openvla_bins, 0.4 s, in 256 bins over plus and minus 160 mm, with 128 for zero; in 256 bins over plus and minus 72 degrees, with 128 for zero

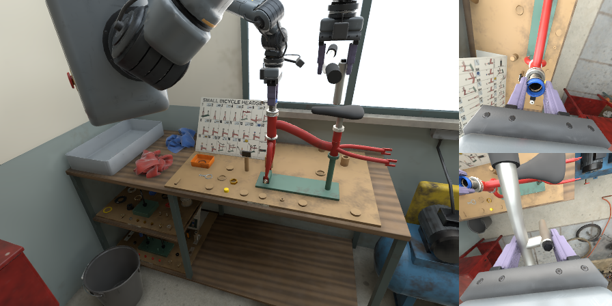R 282 -226 673, 6 86 50, 94 11 -31, 61. L 160 -196 926, 6 86 50, -32 49 -81, 35. Base. Camera 698, -6 -86 -50

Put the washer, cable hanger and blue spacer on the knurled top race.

128 128 128 128 128 128 138 128 135 132 128 128 128 68 128 128 128
